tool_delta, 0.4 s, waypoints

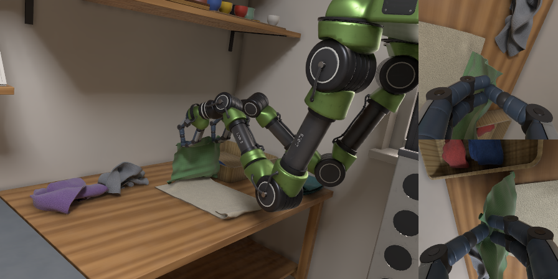R 68 340 1450, -35 89 30, 65 46 -61, 0, tips 0 -8 143, 12 8 144, -12 9 144. L -46 339 1325, -34 89 31, -78 -45 43, 0, tips 0 4 142, 12 -6 145, -12 -6 145. Base. Camera 533, 3 23 97, 99 -13 0

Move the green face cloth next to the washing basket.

R504657543465502504501t500514493i500489495m500489495 L533346544535507505500t500488494i500512494m500511494 B500500500
